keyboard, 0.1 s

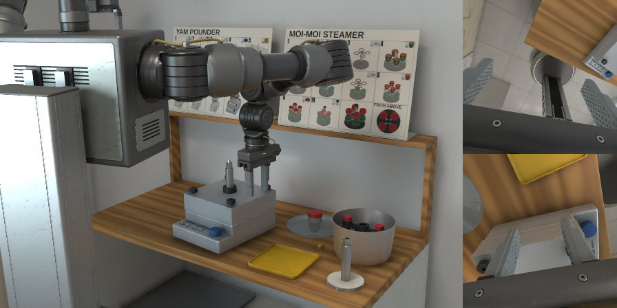R 60 524 1494, 0 100 0, -70 0 -72, 50. L -414 113 1836, 0 100 0, 92 0 -39, 110. Camera 703, -1 27 96, 100 3 0

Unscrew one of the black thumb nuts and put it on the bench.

R> a17 r1 w4 e10
